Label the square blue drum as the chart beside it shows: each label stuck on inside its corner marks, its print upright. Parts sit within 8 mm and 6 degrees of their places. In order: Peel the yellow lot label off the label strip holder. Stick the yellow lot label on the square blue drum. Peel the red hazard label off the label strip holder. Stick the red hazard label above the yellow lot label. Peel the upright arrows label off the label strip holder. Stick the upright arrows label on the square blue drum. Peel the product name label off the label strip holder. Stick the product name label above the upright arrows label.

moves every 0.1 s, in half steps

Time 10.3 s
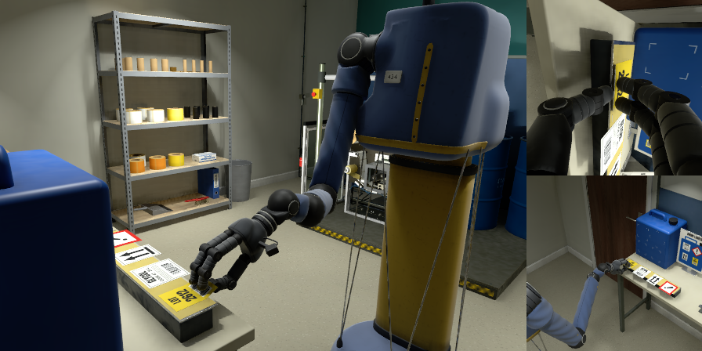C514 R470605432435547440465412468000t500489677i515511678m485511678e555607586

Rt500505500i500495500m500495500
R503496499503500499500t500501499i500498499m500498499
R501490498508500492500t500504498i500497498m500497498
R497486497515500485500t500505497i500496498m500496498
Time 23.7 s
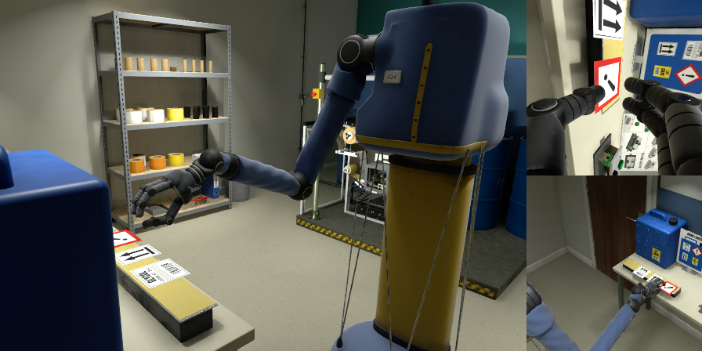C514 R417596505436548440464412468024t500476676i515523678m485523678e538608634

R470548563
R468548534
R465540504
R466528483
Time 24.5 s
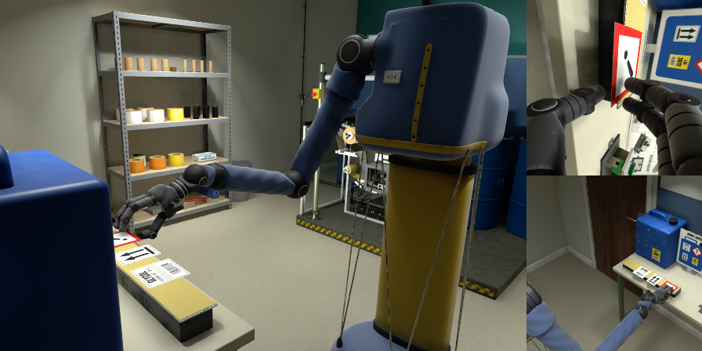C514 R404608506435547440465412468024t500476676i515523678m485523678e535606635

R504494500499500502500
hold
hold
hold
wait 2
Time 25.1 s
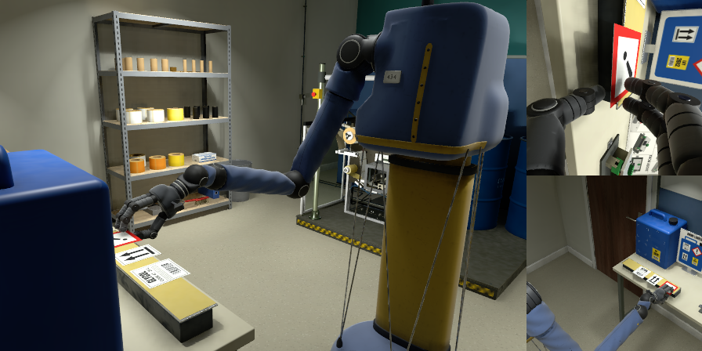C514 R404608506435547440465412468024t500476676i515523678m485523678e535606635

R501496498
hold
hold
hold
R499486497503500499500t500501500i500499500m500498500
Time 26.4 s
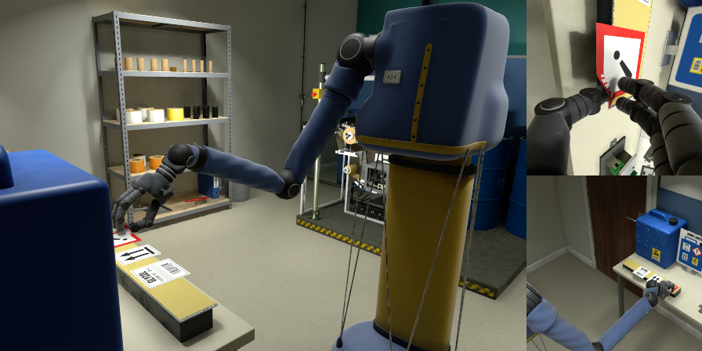C514 R402604504448571452448429452007t500484677i515514678m485513678e524600614

R500494500t500501500i500499500m500499500
Rt500504499i500497499m500498499
R504496502501500498500t500501501i500498501m500497501
Rt500504500i500496500m500496500
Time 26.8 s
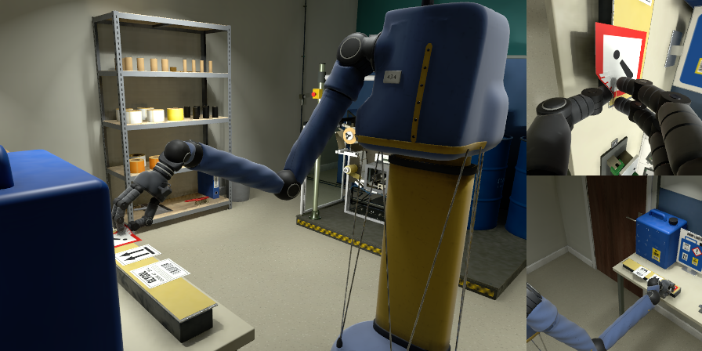C514 R402603504450573454446432451001t500487676i515512678m485510678e524600610

Ri500496500m500496500
Rt500501499i500499499m500498499
Rt500508496i500494497m500492496
R503496499t500516491i500488494m500486493
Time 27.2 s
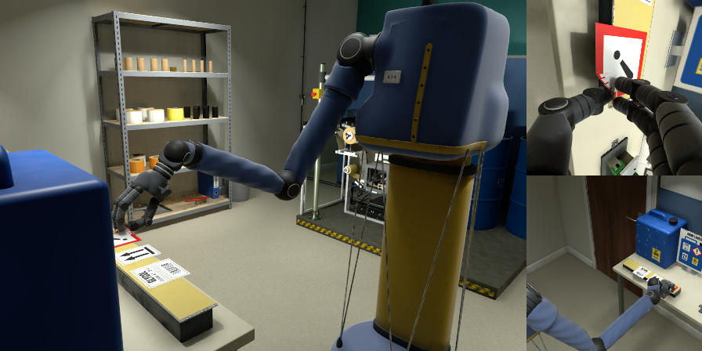C514 R402603504450573454446432451000t500489676i515509677m485509678e524600609

Rt500521489i500484493m500483492
R504492500
R504488502m500483492
R504484502
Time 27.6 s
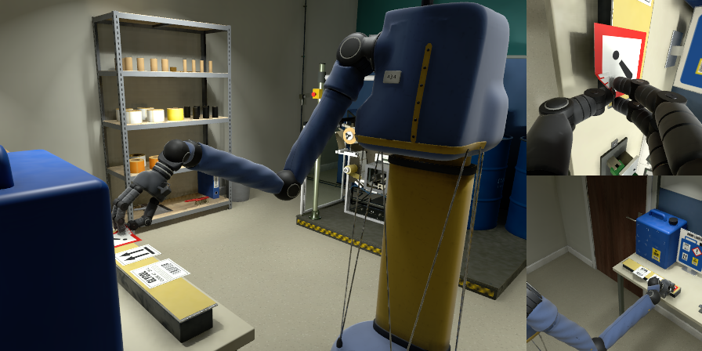C514 R402603504450573454446432450000t500490675i515507677m485508677e524600609

R505482502i500486493
R505482502
R504484502
R502486501
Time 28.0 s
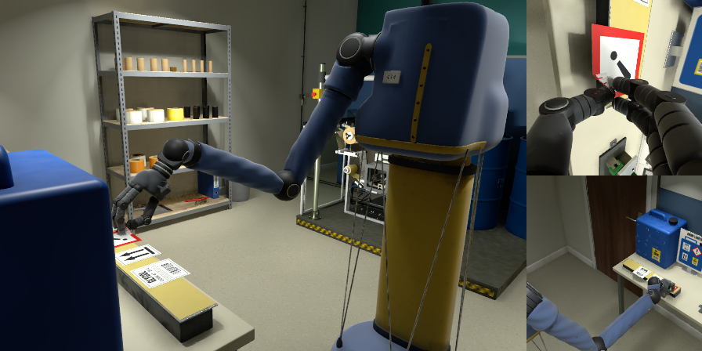C514 R401602504450573454446432450000t500490675i515507677m485508677e523599608

R502490501
hold
hold
hold
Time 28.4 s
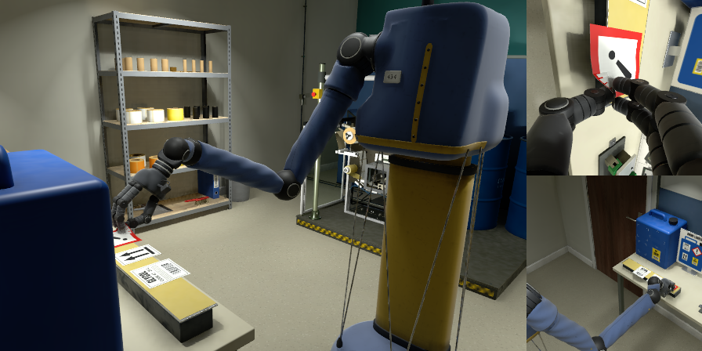C514 R402601504450573454446432451000t500490675i515507677m485508677e523599608

R508472508491500511500
R515446515479500523500
R523436517476498529500
R526436505480496531500
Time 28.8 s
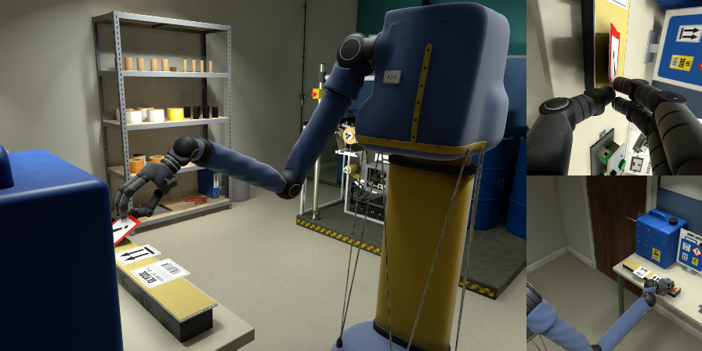C514 R404593506441560446456420458000t500490675i515507677m485507677e526602622

R529438489487492534500
R534440473493490536500
R537438460493488536500
R540438448493486536500
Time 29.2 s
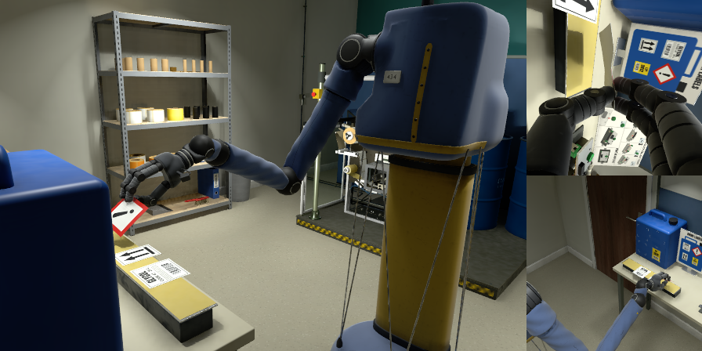C514 R410579500433541438480410462000t500490675i515507677m485507677e526602635

R544436439495488537500
R548438429496488535500
R547442422494488534500
R544444419494488534500
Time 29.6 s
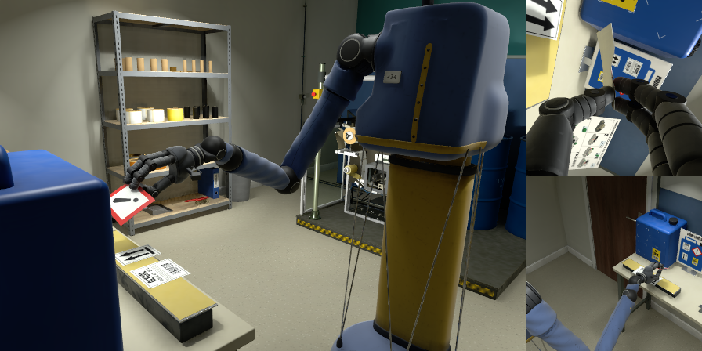C514 R419566485431522431507407464000t500490675i515507677m485507677e525601634

R542448418496490535500
R543450416494490534500
R542452414494488534500
R538454414496488535500
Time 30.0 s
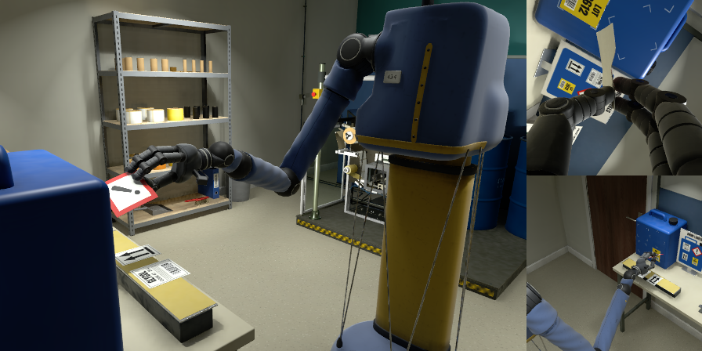C514 R427555467434502425533411468000t500490675i515507677m485507677e523601624

R532458416496488535500
R530462417494488534500
R525466417494488534500
R522468416496486535500
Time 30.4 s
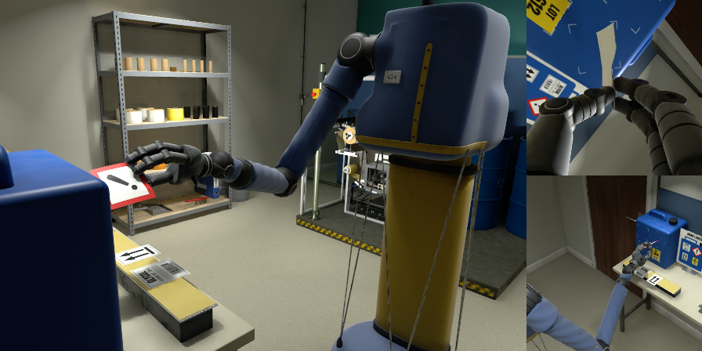C514 R433547448442483420557422475000t500490675i515507677m485507677e519598613

R519472417496486533500
R518474423497488531500
R515482452497492521500
hold
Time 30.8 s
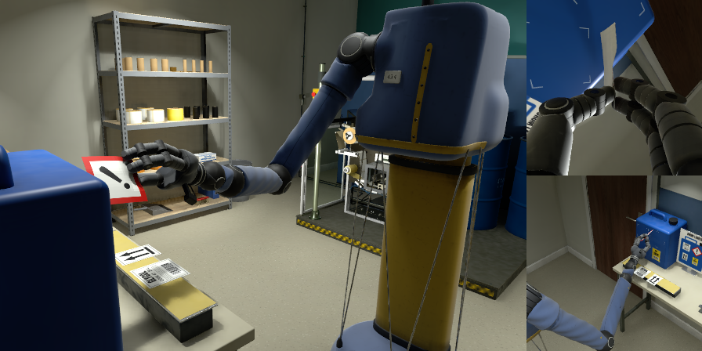C514 R436542432454470417574436482000t500490675i515507677m485507677e513592604

hold
hold
R489500491
R472504483
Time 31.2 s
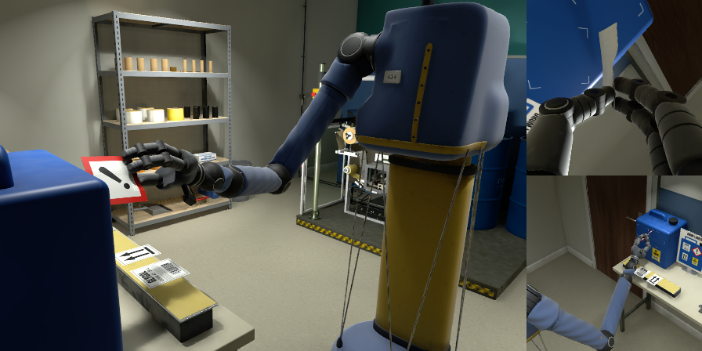C514 R435542431454470416575436482000t500490675i515507677m485507677e512592603

R471512492503504497500
R476520505508510492500
R479520513512516488500
R481520513515522485500
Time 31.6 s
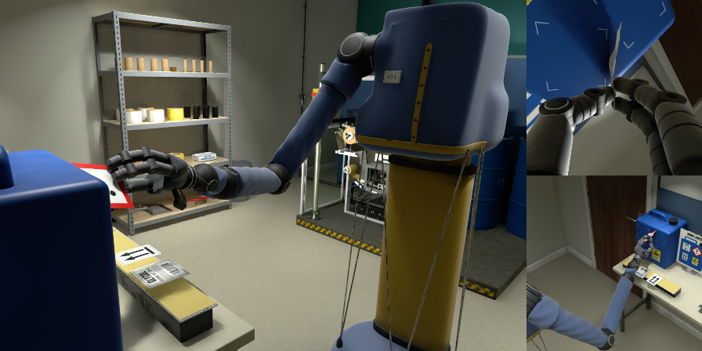C514 R428546431447476418570433474000t500490675i515507677m485507677e513592601

R481520509519526482500
R478518501520530480500
R478512495520530480500i500487494
R481506488520530478500
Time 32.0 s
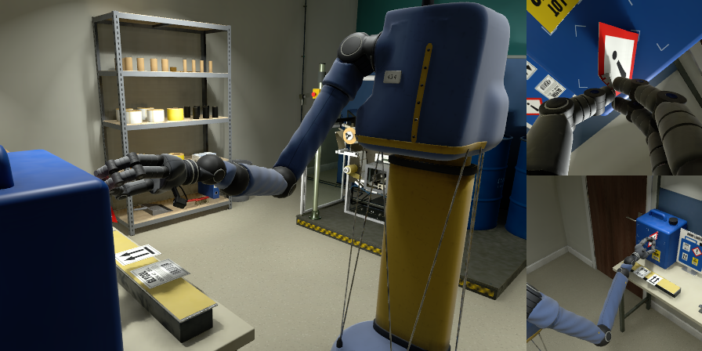C514 R422552432430496429553430452000t500490675i515507677m485507677e518592592

R483496484520530478500
R489492480518528479500
R497492486510518487500
R502494495504508495500
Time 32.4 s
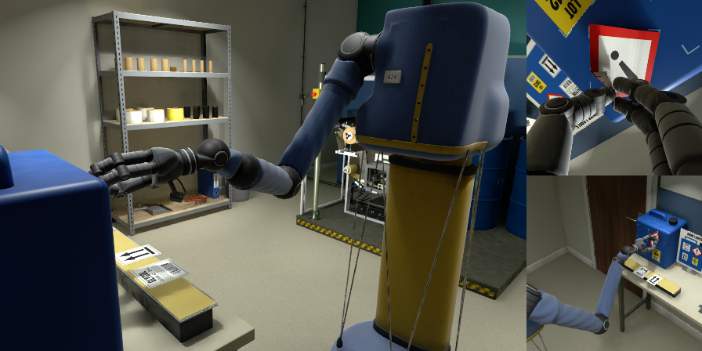C514 R419552430419513442534430437000t500490675i515507677m485507677e520588577

hold
hold
hold
hold
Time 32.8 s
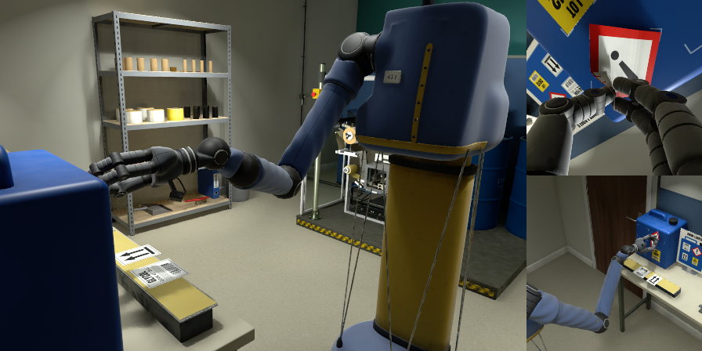C514 R418552430419514443533431436000t500490675i515507677m485507677e520587576

R505496498
hold
R504496500
hold
hold
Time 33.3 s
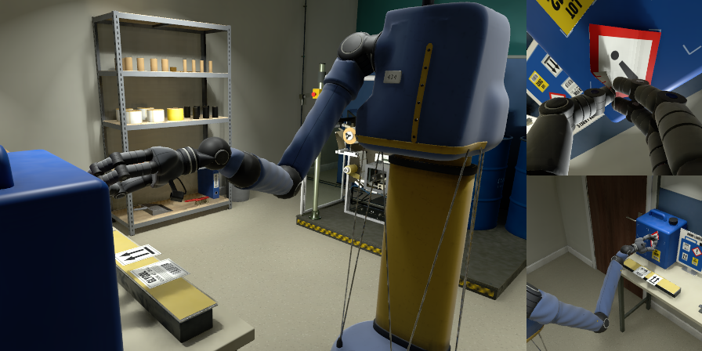C514 R419552429419514443533431436000t500490675i515507677m485507677e520587575

R503496499502504496500
R499496497503506493500
R494496493505508493500
R487498490507510494500
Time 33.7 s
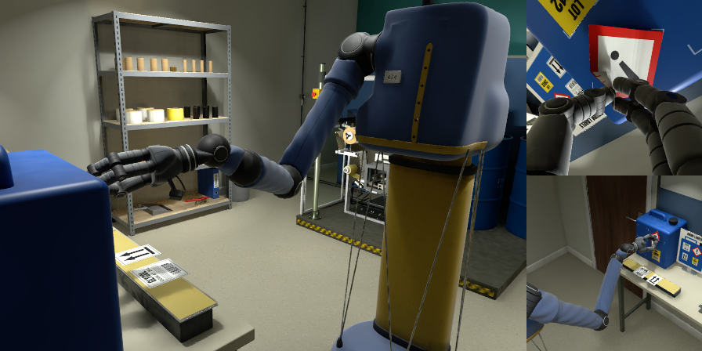C514 R418552429417518447528431433000t500490675i515507677m485507677e520585571

R484498486508512492500
R485500485508514491500
R489496484509514489500
R491492485512516488500
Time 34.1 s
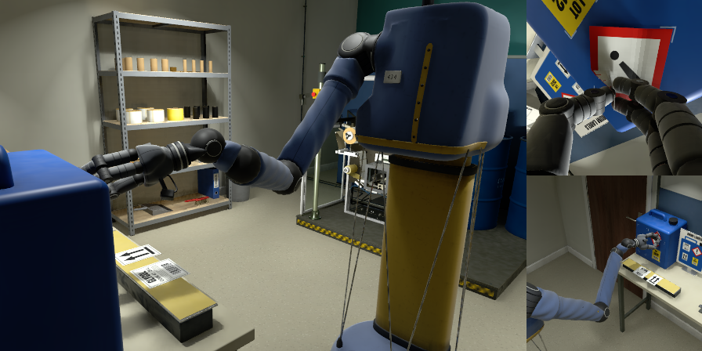C514 R413553426414527456517434427000t500490675i515507677m485507677e518578561

R497490488512518488500
R500490489512516488500
R497492492509512489500
R496492489507508494500
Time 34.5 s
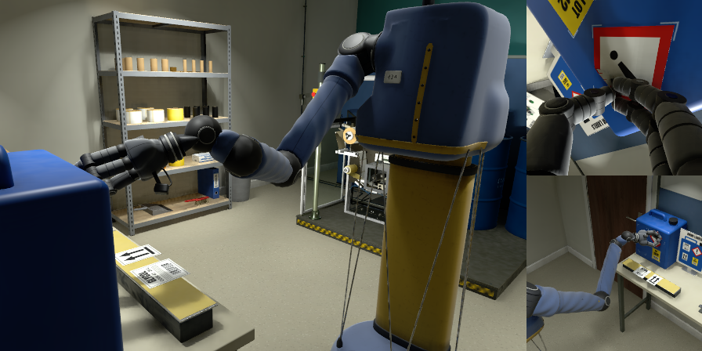C514 R412552424413537468503439421000t500490675i515507677m485507677e516568550

R499494493503506497500
hold
hold
R497498497t500515493i500491497m500488495
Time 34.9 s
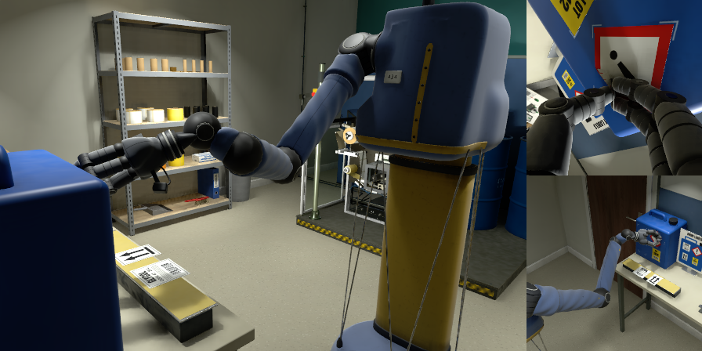C514 R412552424413539471500440420000t500490675i515506676m485506677e516566547

R496498498t500505498i500497499m500496499
R496500498501500498500t500499500i500501500m500501500
R496500500503502499500
R497502501503504499500t500499500i500502500m500502500
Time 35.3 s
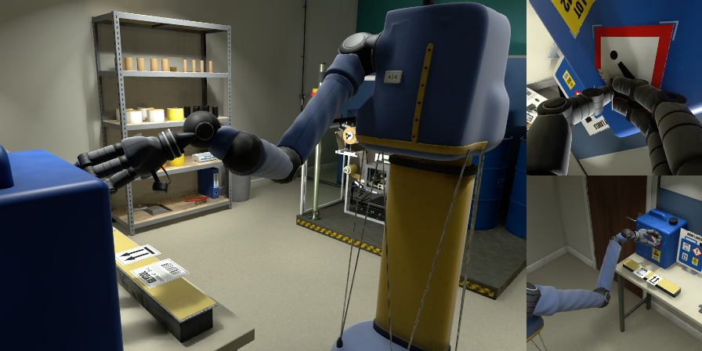C514 R412552424413540471500441420000t500488676i515507676m485507677e516565547

R497502501t500501500i500501500m500501500
R499502502502502496500t500495500i500507500m500507500
R498502504502504496500t500494500i500508501m500509501
R501502503503504499500t500487500i500515501m500516501
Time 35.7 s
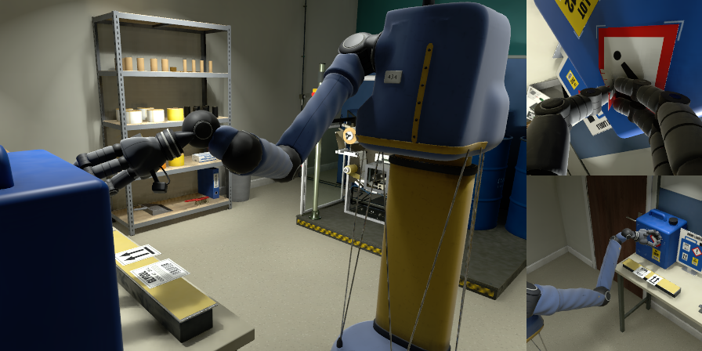C514 R412553424413541473497441419003t500484676i515510676m485510676e516564545

R501500503503502499500t500491500i500514502m500515502
R502500505503504497500t500487500i500520503m500521503
R502500505t500488500i500521504m500522504
R503500503t500485500i500524504m500525504
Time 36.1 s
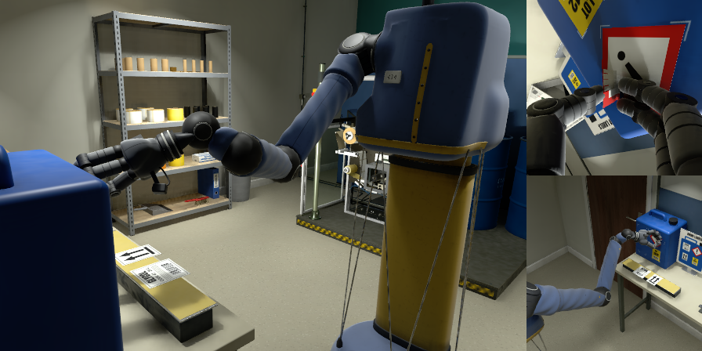C514 R411554425413541474497442419016t500477676i515515675m485515675e516565546

R503498503t500485500i500526504m500527504
R500496500t500496500i500526503m500526503
R496498498t500504500i500523503m500523503
R492506503i500521503m500522503
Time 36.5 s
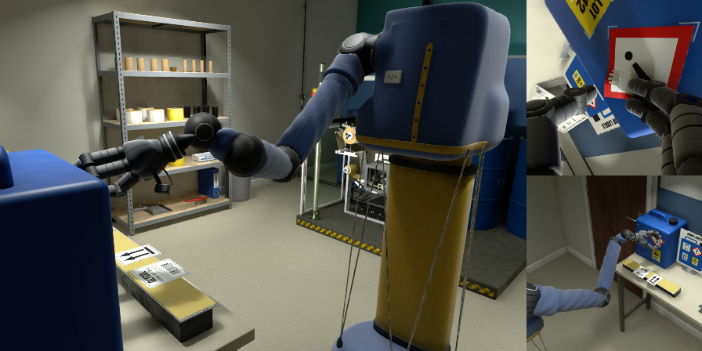C514 R412555428413542475495442418039t500466676i515528676m485528676e516565547

R485514509500500500500t500502500i500510503m500510503
R478522510t500504500i500502502m500501502
R474530508i500494502m500494502
R488536493t500504500i500492501m500492501
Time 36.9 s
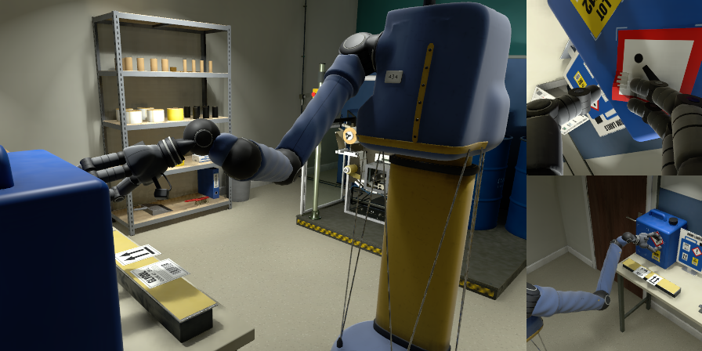C514 R410559430413542474496442419034t500471676i515528677m485528677e516568550

R508536477t500504500i500498501m500498501
R523534467t500504501i500499502m500499502
R529526463t500504499i500501501m500501501
R532500462t500509497i500497500m500497500
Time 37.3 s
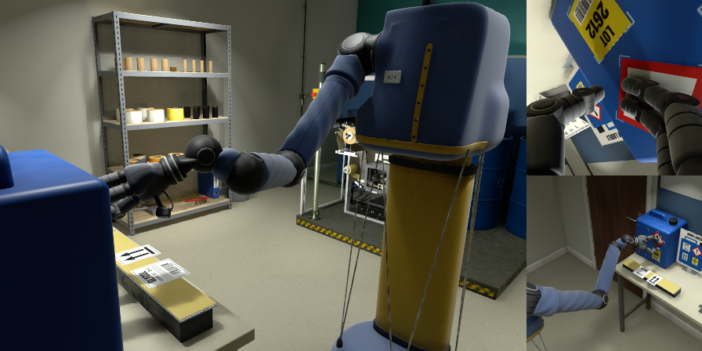C514 R414567424413542475495442419020t500476676i515518676m485518676e520569546

R533472464t500501500i500504502m500504502
R532454466t500498501i500506502m500506502
R527450473i500508503m500508503
R508448491t500498501i500509503m500509503
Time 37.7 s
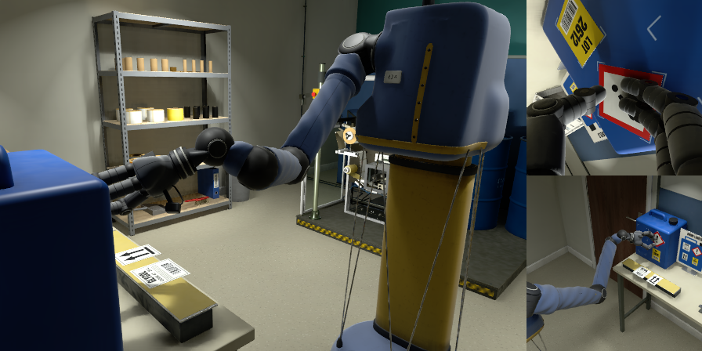C514 R420560417413542475495442419019t500477676i515518677m485518677e522564540

R492450509i500509503m500509503
R476454524i500509503m500510503
R469460530i500509502
R483480530499498502500i500509502m500509502
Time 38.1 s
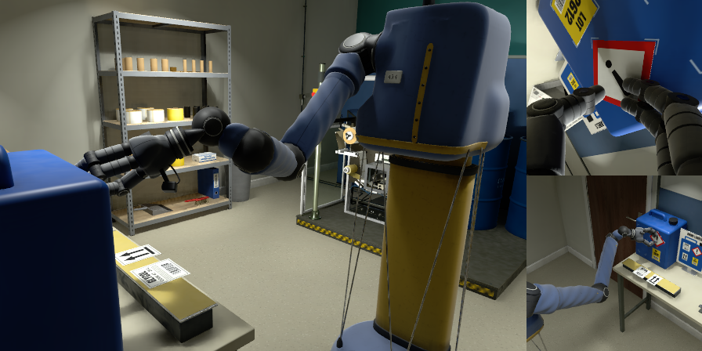C514 R417551422413543475495442418022t500476677i515521678m485520678e518562541

R500500530497496503500i500509502m500509502e488526536
R509518543496496505500
R516526553496496505500i500497499m500498499
R513518536i500494499m500495499
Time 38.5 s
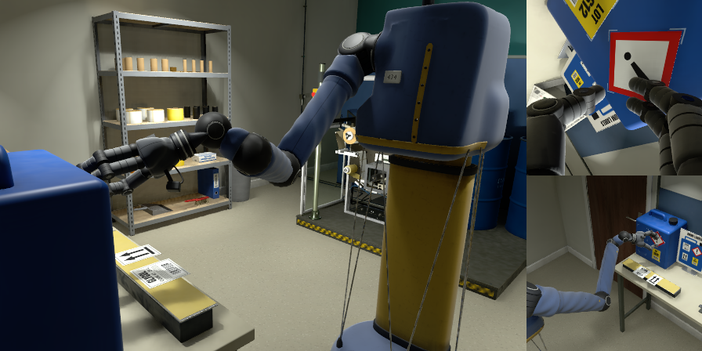C514 R418554431413540471499440420030t500476677i515528679m485528679e516571553

Rm500494499
R503496499499500502500i500497499
hold
hold
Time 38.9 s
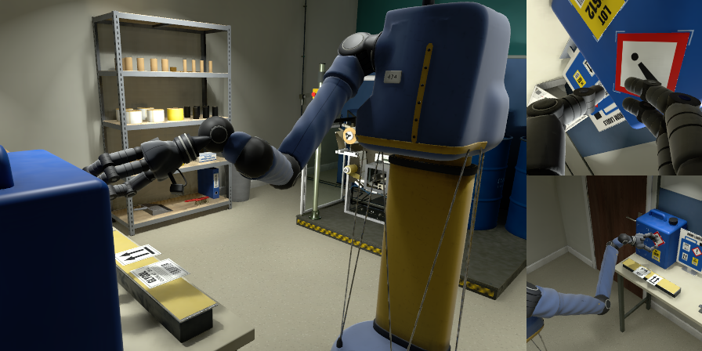C514 R418555432413539470500440420024t500476677i515523678m485523678e517573555

hold
hold
R503496503
hold
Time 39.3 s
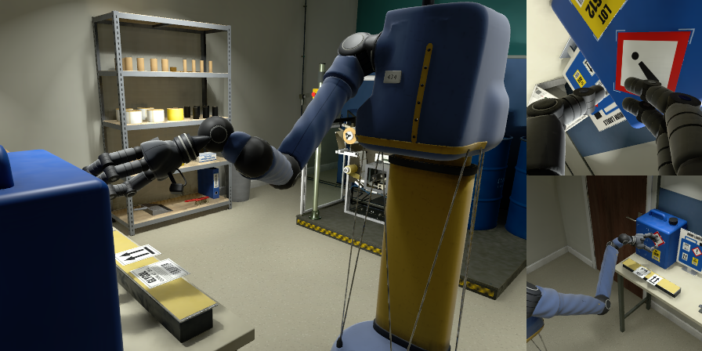C514 R418555432413539470500440420024t500476677i515523678m485523678e516573555

hold
hold
R520516539489500491500
R538536578477498483500
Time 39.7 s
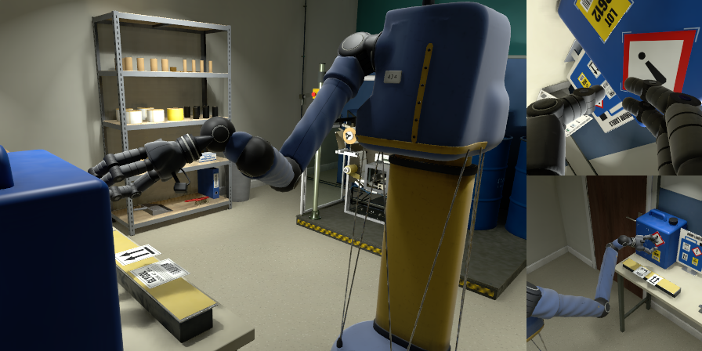C514 R420558438415541468497435424024t500476677i515523678m485523678e518576558

R547542597473498482500
R548540595472500479500
R545544592472500479500
R544548589472500479500
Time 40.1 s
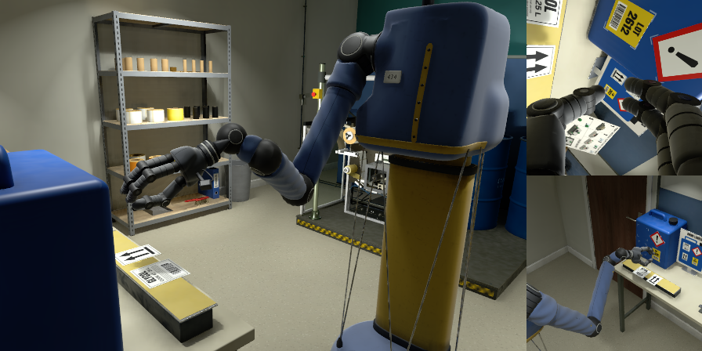C514 R430568458422546458487422439024t500476677i515523678m485523678e531594577

R539552585472500479500
R535558581471500481500
R529570574475498482500
R526578566477498483500
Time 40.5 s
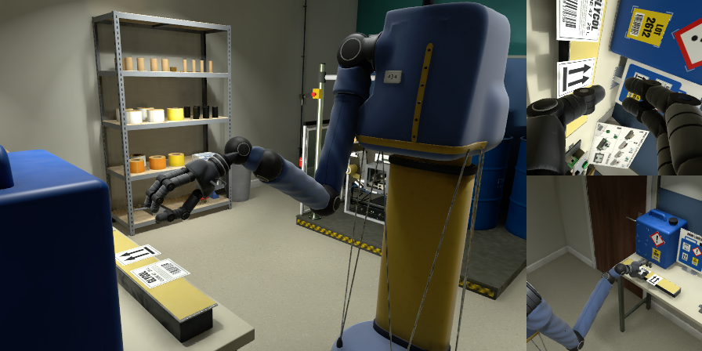C514 R437582475430548448474414455024t500476677i515523678m485522678e557609590

R519586556478500486500
R512592547480500487500
R500586530485498489500
R488572512488498493500
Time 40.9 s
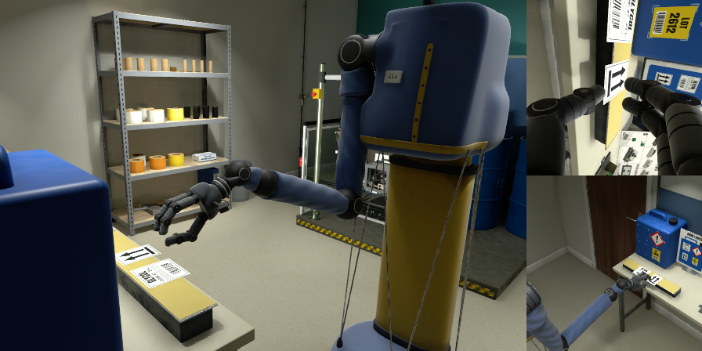C514 R438601483434547441466412466024t500476677i515523678m485522678e580613593

R477552492
R473532477
R471510472
R474498474
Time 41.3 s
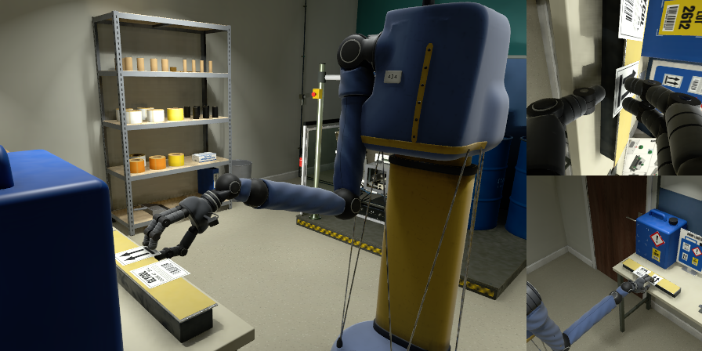C514 R431608478435547440466412468024t500476677i515523678m485522678e577612590

R485494485
hold
hold
hold
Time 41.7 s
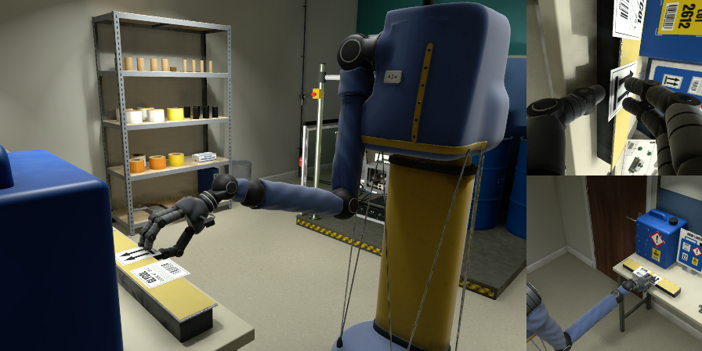C514 R430607477435547440466412468024t500476677i515523678m485522678e575612589

R503496499
hold
hold
R503496497
hold
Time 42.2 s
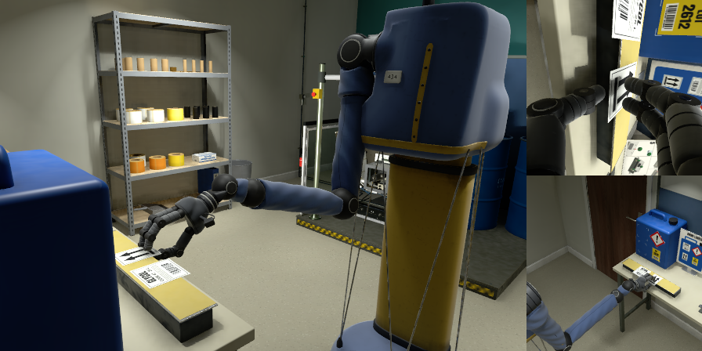C514 R430607477435547440466412468024t500476677i515523678m485522678e575611589

hold
hold
R499492502t500502499i500499500m500498499
R498488505t500505498i500497499m500496498
R498488504t500505500i500495500m500494500
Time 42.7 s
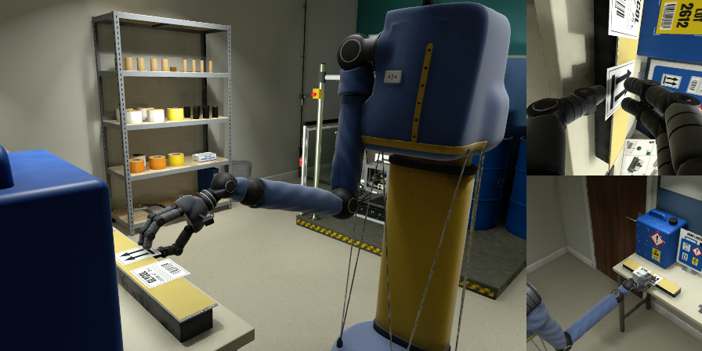C514 R429606477435547440466412468019t500479676i515521678m485520677e574611589

R500490500m500496501
R501490498t500502501i500496501m500497501
R503492499t500504500i500496500m500495500
Rt500505500i500495500
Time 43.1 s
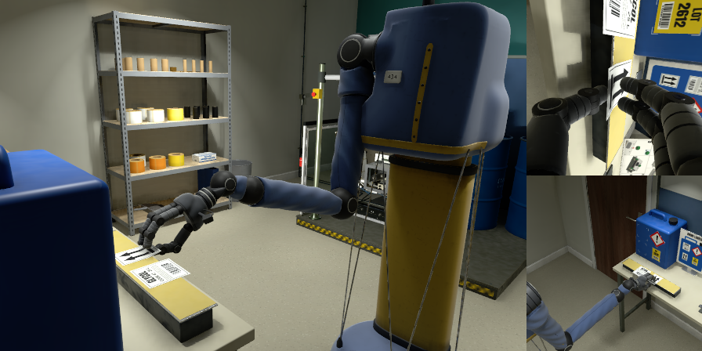C514 R429605477435547440466412468010t500483676i515516678m485515678e574611588

Rt500501499i500498499m500498499
Rt500504499i500496499m500496499
Rt500504500i500495500m500495500
Rt500503501i500496501m500496501
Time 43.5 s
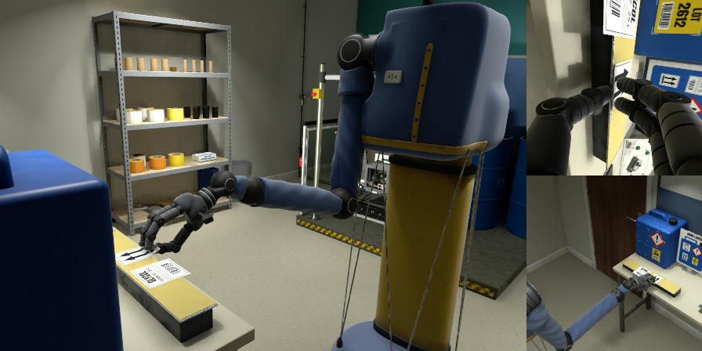C514 R429605477435547440466412468001t500488676i515512678m485511678e574611588

Rt500503501i500496501m500496501
Rt500504500i500496500m500496500
Rt500502499i500498499m500498499
Rt500504498i500497498m500496498
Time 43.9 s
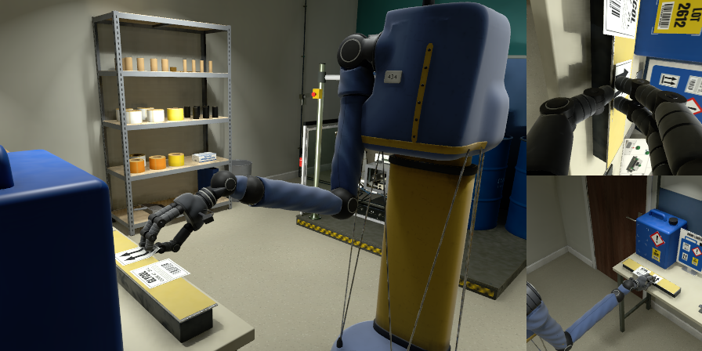C514 R429605477435547440466412468000t500488677i515510678m485509679e574611588

Rt500505497m500495497
R501492498504500495500t500506497i500495498m500494497
R499486497512500488500t500506498m500494498
R497482497516498483500m500495498
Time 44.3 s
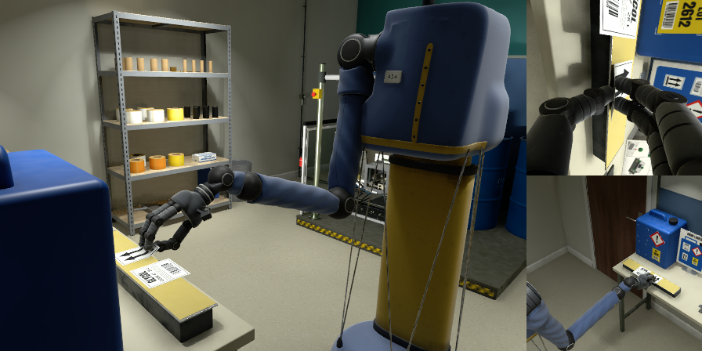C514 R429604477438554443461416463000t500489676i515509678m485509678e571610587

R497482497516500483500
R499486497512500488500
R501490498
hold
